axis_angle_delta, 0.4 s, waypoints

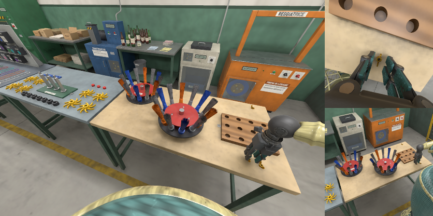R 536 -333 46, 0 0 -100, -6 -100 0, 32. Base. Camera 131 23 628, 72 21 -67, 28 -96 0

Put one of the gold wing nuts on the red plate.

position: 0.1 0.0 -2.7
